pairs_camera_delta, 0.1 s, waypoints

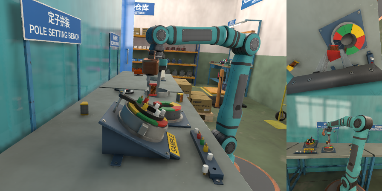R 48 -53 908, -6 97 23, 97 11 -22, 37. Base. Camera 321, 6 -97 -23

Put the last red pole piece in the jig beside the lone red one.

position x=+13 y=+26 z=+5 rotation rx=-0.3 ry=+4.5 rz=+0.5 grip=-11 | base forward=-1 left=+0 turn_left=+0.0
